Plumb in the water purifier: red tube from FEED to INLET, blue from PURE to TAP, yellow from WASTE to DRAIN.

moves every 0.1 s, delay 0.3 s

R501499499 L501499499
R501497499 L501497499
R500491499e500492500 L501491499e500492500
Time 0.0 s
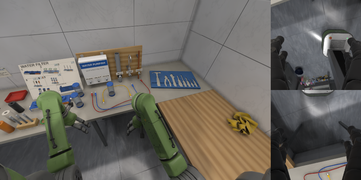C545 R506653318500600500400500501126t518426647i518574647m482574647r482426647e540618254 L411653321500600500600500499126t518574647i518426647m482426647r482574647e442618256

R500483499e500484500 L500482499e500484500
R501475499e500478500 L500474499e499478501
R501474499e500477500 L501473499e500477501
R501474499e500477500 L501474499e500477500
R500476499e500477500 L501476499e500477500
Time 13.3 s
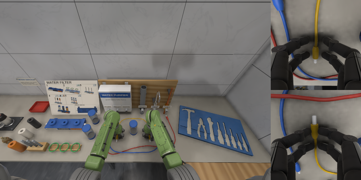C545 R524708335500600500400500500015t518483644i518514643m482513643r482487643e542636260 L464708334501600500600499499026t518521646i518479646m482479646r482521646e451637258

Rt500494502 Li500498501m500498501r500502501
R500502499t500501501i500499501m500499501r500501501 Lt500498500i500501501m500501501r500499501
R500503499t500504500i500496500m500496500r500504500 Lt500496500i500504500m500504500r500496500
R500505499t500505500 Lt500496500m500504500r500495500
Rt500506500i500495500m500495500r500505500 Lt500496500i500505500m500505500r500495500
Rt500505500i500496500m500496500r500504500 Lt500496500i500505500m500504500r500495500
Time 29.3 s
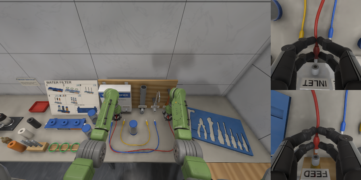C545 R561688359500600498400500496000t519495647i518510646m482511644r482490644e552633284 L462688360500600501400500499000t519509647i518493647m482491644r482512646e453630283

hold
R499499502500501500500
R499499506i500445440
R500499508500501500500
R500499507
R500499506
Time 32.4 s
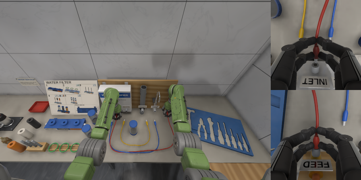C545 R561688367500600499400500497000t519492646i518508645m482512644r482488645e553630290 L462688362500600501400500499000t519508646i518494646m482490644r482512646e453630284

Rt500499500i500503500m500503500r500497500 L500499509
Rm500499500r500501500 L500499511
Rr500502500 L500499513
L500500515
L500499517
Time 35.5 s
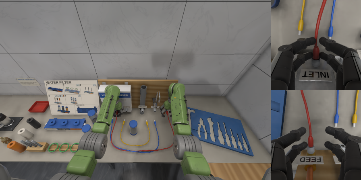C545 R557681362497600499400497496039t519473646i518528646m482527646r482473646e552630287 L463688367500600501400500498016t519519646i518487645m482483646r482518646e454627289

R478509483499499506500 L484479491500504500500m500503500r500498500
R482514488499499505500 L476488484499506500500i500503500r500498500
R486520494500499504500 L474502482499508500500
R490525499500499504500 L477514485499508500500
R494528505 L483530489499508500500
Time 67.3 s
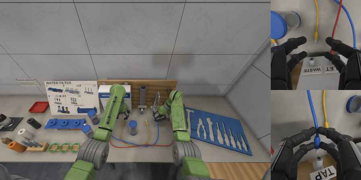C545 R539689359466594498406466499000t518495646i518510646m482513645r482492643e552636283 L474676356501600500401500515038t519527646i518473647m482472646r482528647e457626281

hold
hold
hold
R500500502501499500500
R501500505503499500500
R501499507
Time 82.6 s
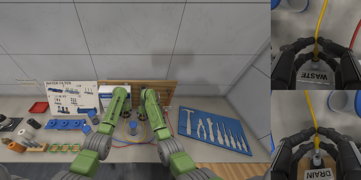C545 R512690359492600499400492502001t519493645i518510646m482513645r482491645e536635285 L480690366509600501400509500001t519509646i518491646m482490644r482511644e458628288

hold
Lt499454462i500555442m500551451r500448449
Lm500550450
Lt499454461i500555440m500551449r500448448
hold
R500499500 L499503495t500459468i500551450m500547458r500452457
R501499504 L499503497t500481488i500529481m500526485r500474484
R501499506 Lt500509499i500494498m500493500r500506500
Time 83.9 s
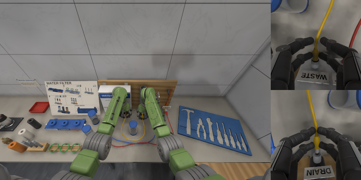C545 R512690363492600499400492501000t519493645i518510646m482513645r482491645e535634288 L479690366509600501400509501020t519520646i518484645m482482645r482518645e458628289

Li500501500m500503500r500497500
hold
Li500501500
R500499500
R500499503
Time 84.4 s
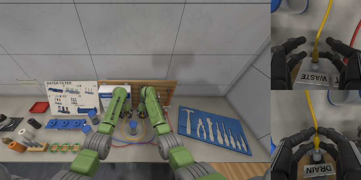C545 R512690365491600498400491501000t519493645i518510646m482513645r482491645e535633291 L479690366509600501400509500039t518527646i518472647m482472647r482528647e458628290

R500499507
R500499511
R501499516r500553445
R500499517
R501498519
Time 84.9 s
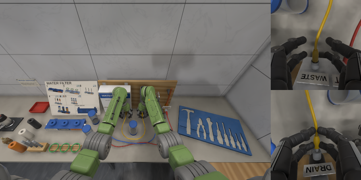C545 R512690367491600498400491502000t519493645i518510646m482513645r482491645e535632292 L479690366509600501400509500038t518527646i518473647m482473647r482527647e458628290

R501498520m500446445
R501500515 L500502504
R501500511m500446446
R501500505
R501500500
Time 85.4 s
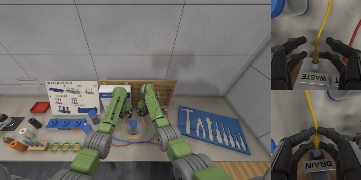C545 R512690372490599497400491502000t519493645i518510646m482512645r482490644e534628300 L479690368509600501400509500038t518527646i518473647m482473647r482527647e458628293

R500500495
R500500494
hold
hold
hold
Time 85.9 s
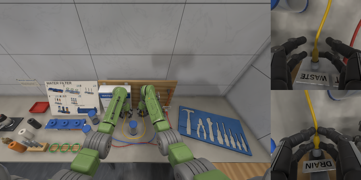C545 R513690368491600499400491502000t519493645i518510646m482512645r482491644e535631293 L480690366509600500400509500038t518527646i518473647m482473647r482527647e458627290

hold
hold
hold
L500498497
hold
L500498497
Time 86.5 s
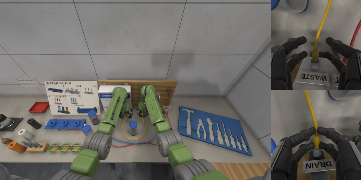C545 R513689367491600499400491501000t519493645i518510646m482512645r482491645e535631292 L480690366509600501400509500038t518527646i518473647m482473647r482527647e458628289

hold
hold
Rt500543463i500445442m500447448r500552447 L500492496
Rt500530478i500456464m500457468r500541468 L499486493
Rt500502496i500488492m500488494r500510494 L499479490
Rt500481501i500515500m500512501r500485501 L499475486500500501500
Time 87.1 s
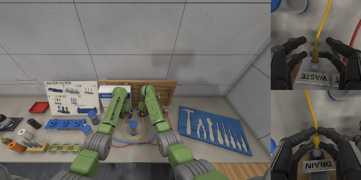C545 R513689367491600499400491501000t519493645i518510646m482512645r482491645e535631292 L480690365509600501400509500038t518527646i518473647m482473647r482527647e458628288

Rt500479501i500519500m500516501r500481501 L500471483500500502500
R501498495t500478502i500522502m500518502r500480502 L500471480499501503500
R501487494t500492501i500511502m500510502r500489502 L499472478499501503500
R502476490500500499500t500500501i500503501m500502501r500498501 L497475477499500502500
R502464481500500498500t500503500i500498500 L493479476499500502500
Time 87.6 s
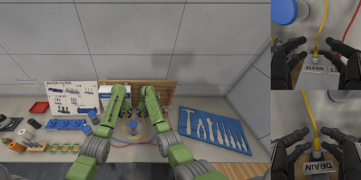C545 R513690367491600499400491502030t519476646i518522646m482522646r482478645e535631292 L479678360507600501400507500038t518527646i518473647m482473647r482527647e458626284

R502458473500500497500 L489483475499500503500
R505459466500500497500 L484487473
R511466462500500496500 L480492472499500502500
R522477460500500496500 L478496473499500502500
R531486460500499496500 L477500475
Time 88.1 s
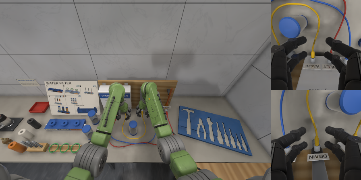C545 R514675359493600500400494502039t519473647i518527647m482528647r482472647e535632287 L475667348503600501400503501038t518527646i518473647m482473647r482527647e457624275

R537495462 L479503479
R538500465499500498500 L483504482499500501500
R530507473 L489506488
R520510482 L493507492
R510508491 L496506496
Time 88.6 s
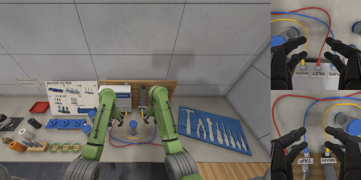C545 R527666340498600501400498501038t519473646i518527647m482527647r482473647e541631271 L464666337501600500400501501038t518527646i518473647m482473647r482527647e452625264

hold
hold
hold
hold
hold
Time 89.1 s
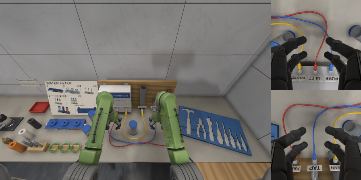C545 R534669334499600500400499501038t519473646i518527647m482527647r482473647e544633262 L462669334501600500400501501038t518527646i518473647m482473647r482527647e451626260

R501499498 L501499499
L501500500
Re500480492
R500500499
hold
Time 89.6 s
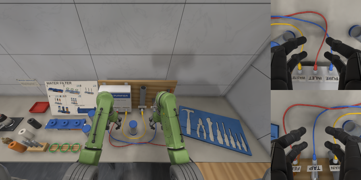C545 R534669334499600500400499501038t519473646i518527647m482527647r482473647e544633262 L462669334500600500400500501038t518527646i518473647m482473647r482527647e451626261

hold
R500499498
hold
hold
hold
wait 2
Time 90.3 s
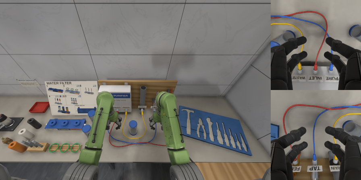C545 R534669333499600500400499501038t519473646i518527647m482527647r482473647e544633261 L462669334500600500400500501038t518527646i518473647m482473647r482527647e451626261

hold
hold
hold
hold
hold
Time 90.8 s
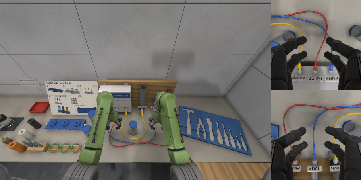C545 R534669333499600500400499501038t519473646i518527647m482527647r482473647e544633261 L462669334500600500400500501038t518527646i518473647m482473647r482527647e451626261

hold
hold
hold
hold
hold
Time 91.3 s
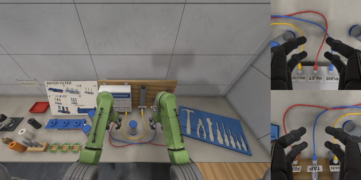C545 R534669333499600500400499501038t519473646i518527647m482527647r482473647e544633261 L462669334500600500400500501038t518527646i518473647m482473647r482527647e451626261

done
